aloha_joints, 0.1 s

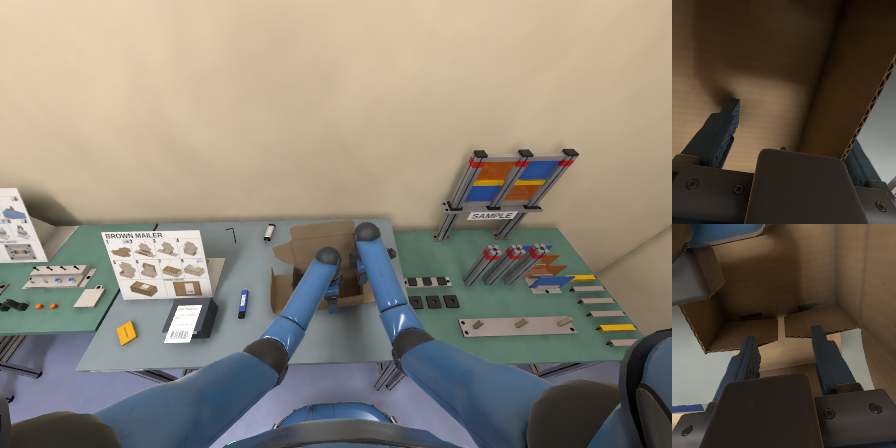R joints -12 21 79 0 -99 -83, 548 -115 81, 1 0 -100, 100 9 1, 53. L joints -27 22 65 3 -92 -58, 488 -5 19, -10 -1 -100, -99 -9 10, 86. Torso joints 797. Base. Camera 97 -3 870, 66 -3 -75, -5 -100 0
[-0.463, 0.391, 1.133, 0.058, -1.611, -1.021, 0.92, -0.208, 0.363, 1.373, 0.001, -1.731, -1.455, 0.57, 0.797, 0.000, 0.000, 0.000]

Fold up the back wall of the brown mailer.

[-0.473, 0.364, 1.161, 0.032, -1.573, -1.020, 0.95, -0.206, 0.372, 1.334, 0.001, -1.711, -1.457, 0.57, 0.795, 0.000, 0.000, 0.000]
